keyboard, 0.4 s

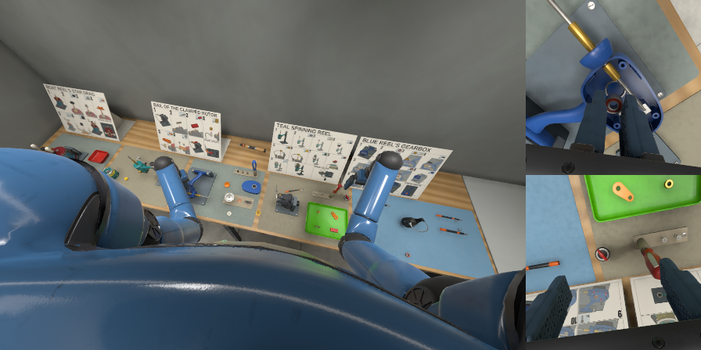R 435 732 331, 0 100 0, -98 0 21, 94. L -411 841 387, -1 100 0, -89 0 -46, 19. Base. Camera 936, 0 88 48, 100 0 0

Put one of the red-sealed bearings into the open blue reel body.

L> f14 s2 x5
